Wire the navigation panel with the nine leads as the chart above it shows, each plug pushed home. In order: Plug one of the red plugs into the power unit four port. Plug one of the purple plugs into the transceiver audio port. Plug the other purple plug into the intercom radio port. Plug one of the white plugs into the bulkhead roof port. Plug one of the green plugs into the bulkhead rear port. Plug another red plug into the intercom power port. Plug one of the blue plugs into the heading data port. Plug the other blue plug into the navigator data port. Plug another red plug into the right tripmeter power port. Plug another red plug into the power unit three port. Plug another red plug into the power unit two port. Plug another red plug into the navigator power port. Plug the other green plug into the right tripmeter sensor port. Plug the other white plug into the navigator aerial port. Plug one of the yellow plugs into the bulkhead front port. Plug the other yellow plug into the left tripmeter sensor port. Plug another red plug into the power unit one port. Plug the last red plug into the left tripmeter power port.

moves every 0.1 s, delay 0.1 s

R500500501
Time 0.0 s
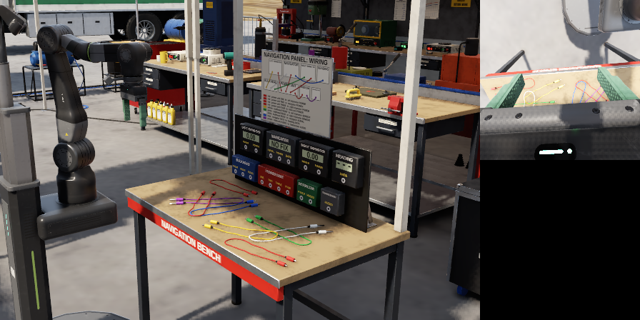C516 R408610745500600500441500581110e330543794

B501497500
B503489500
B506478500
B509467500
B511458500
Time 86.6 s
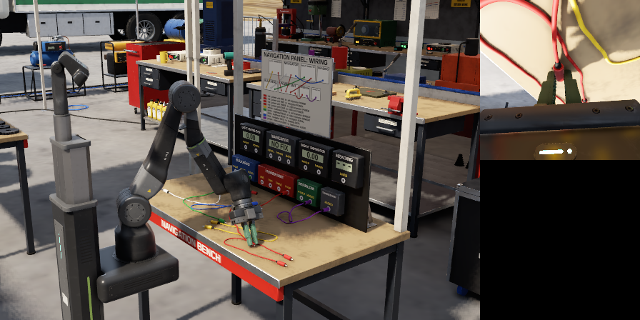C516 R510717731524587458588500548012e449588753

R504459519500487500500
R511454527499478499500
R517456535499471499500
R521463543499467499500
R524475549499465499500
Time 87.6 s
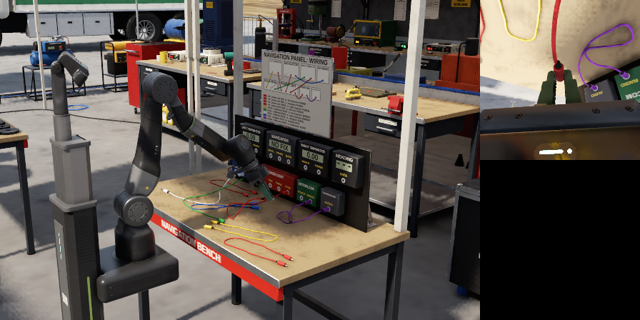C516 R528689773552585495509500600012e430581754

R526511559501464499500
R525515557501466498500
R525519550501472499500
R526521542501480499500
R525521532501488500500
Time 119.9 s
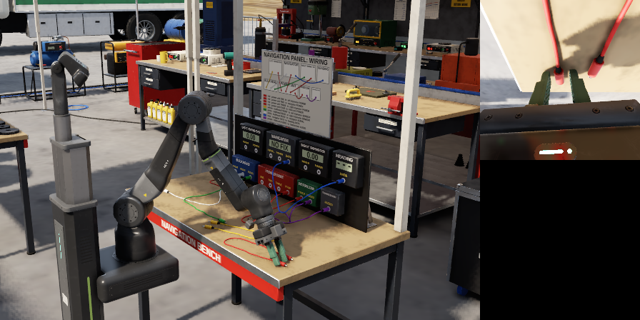C516 R532719695535587467569500573028e461594732

hold
hold
hold
R499498500
R498493501
R496486503
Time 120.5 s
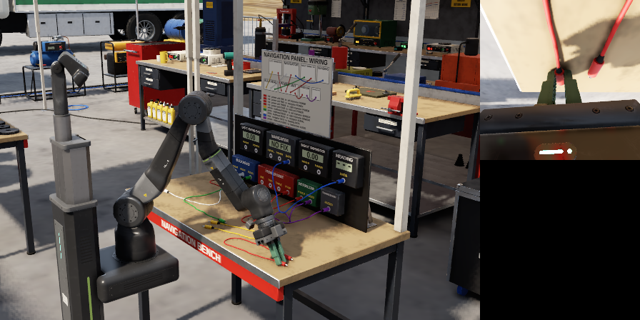C516 R532718696535588467568500573012e461594732

R496474507500498500500
R496464511500496500500
R499457518499490500500
R503453523499485500500
R507450527499481499500
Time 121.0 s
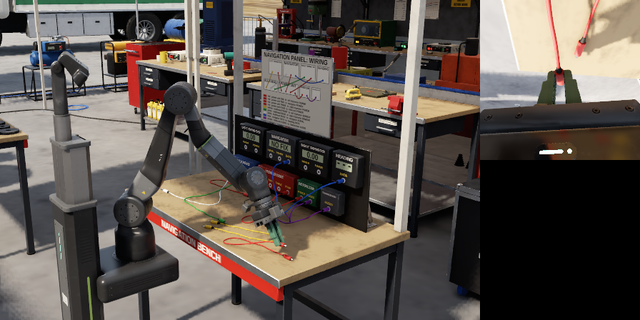C516 R532701702539587470560500580012e448587736

R509450530500479499500
R510454535500478499500
R511461539500478499500
R513474546499478499500
R515484553500478499500
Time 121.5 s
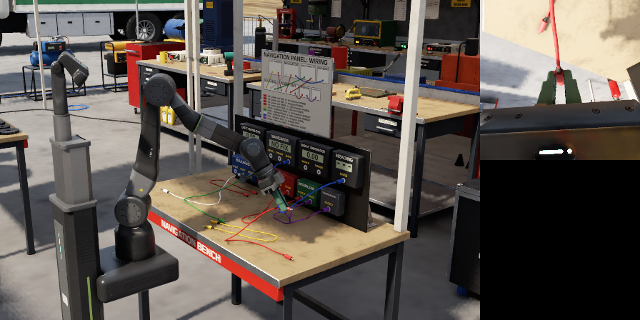C516 R537677720549586487525500597012e431580741

R517491557500477499500
R517493558500477499500
R516494559501478499500
R515494559501478499500
R516494559501478498500
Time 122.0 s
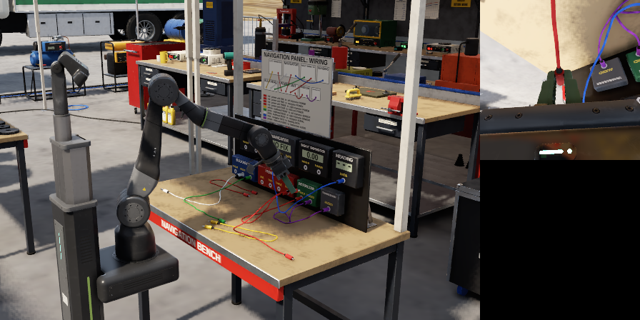C516 R546673751552585508484500599012e433581746

R516494558501478498500
R515494558501478499500
R516495556501479499500
R519498550501483499500
R522501541501488499500
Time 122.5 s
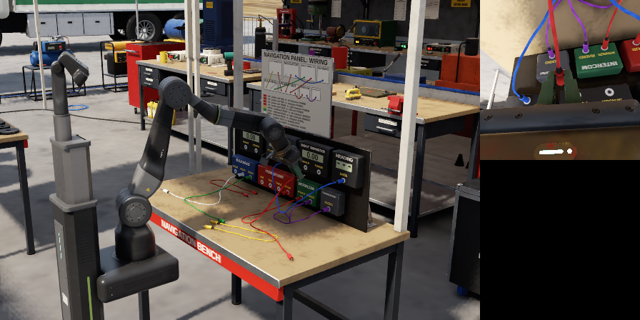C516 R555670782546584529447500585012e441585753

R524504531
R523505521500498500500
R517504513
R510502507
R503500503
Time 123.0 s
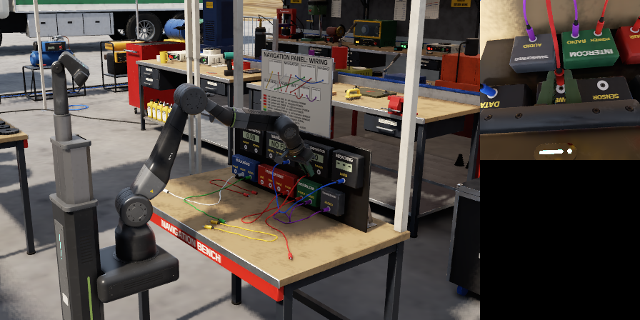C516 R567672795544584533440500580012e454591760

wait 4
R499499499
hold
hold
hold
R502499502498500502500
R504498504496500505500
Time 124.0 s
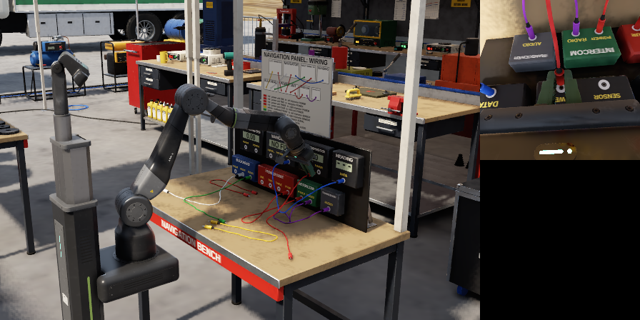C516 R567672795544584533440500580012e455592760

R506499505497500505500
R506499505498500503500
R506499505
R507499506
R509499508
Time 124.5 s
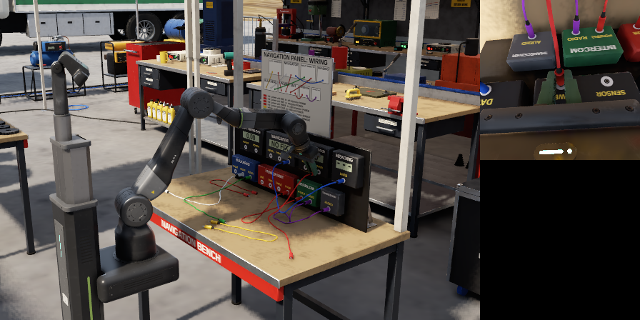C516 R570672798538588529440500580012e460596763

R510499508
R509500507
hold
hold
R506500505
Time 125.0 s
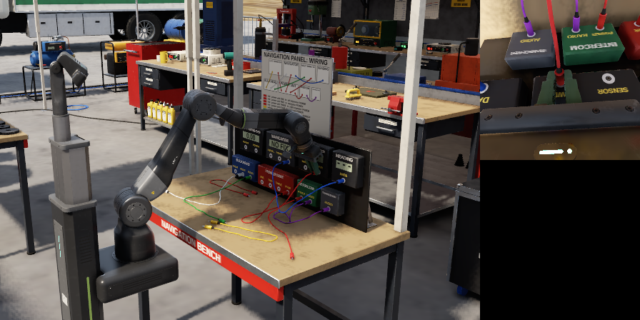C516 R572672799537589528440500580012e462598764

R503499502
R500499500501500498516
R499499500
hold
hold
hold
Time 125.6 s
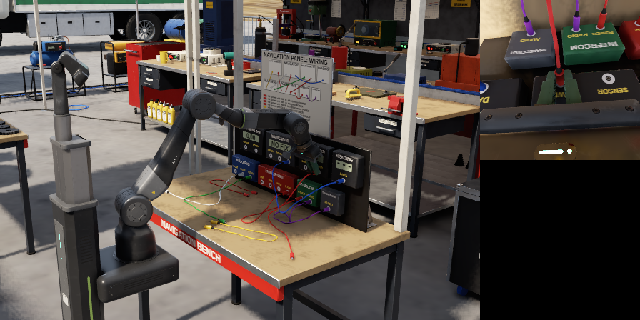C516 R572672799538588528440500580012e461597764

hold
R498498499
R496494497
R493490495
R487486488500504500500
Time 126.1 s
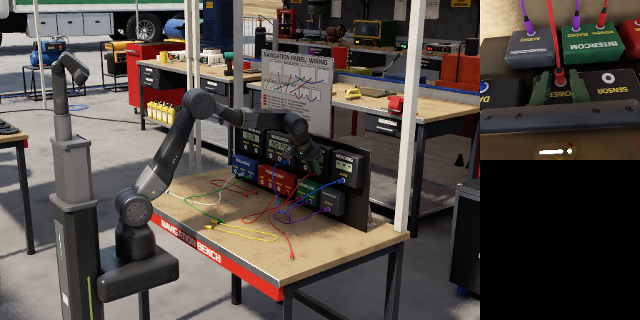C516 R572671798538588529440500580028e461596763

R482484480500510500500
R478487469500520500500
R477494460500529500500
R479503453500535500500
R483511450499537500500
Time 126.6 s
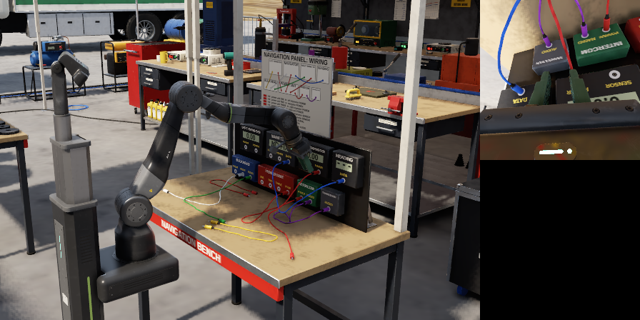C516 R562665785545588517465499594028e449588758

R486517448499538500500
R488520447500539500500
R488522448500539499500
R487523449499538500500
R487525450499538500500
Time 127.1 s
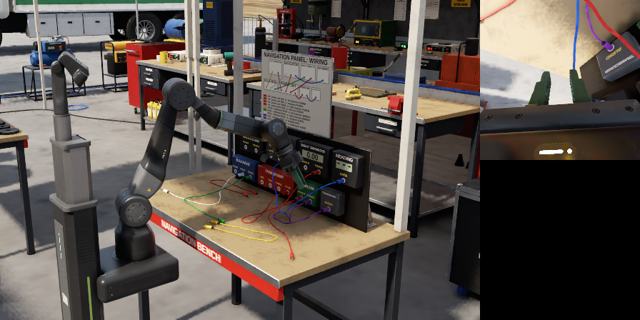C516 R555674758545588485533499594028e445586754

R487528452499539500500
R486530453499539500500
R486530455500538500500
R486530457500537500500
R487530460499536500500
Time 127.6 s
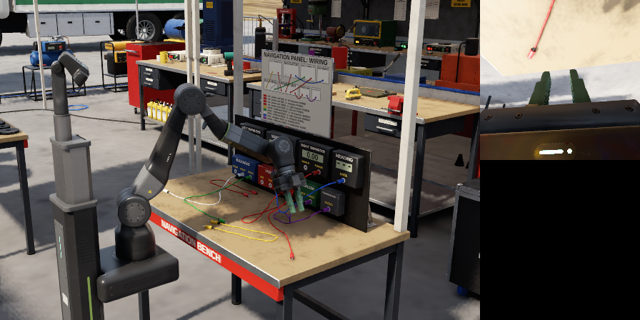C516 R548690732524588458587500549028e456591752

R489529467499533500500
R491527476500528500500
R493520486500520500500
R495513492499512500500
R498505497499505499500
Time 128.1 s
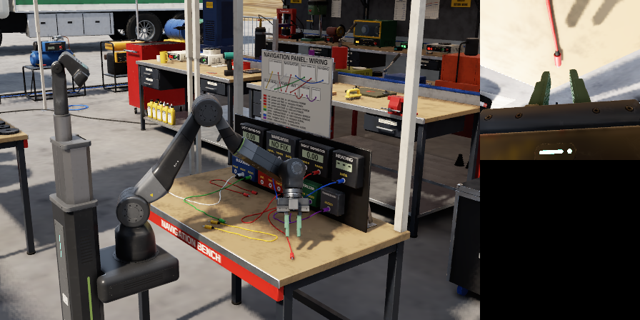C516 R543705716498588452600500496028e470600749

hold
R499499501500500500500
hold
R499501500
R498506497
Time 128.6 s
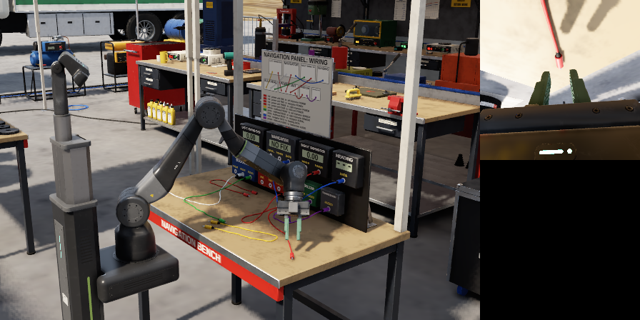C516 R543706716496587451600500491028e471601749

R498512495500499500500
R499517493500498500500
R499519491
R498517492
R498513494500499500500
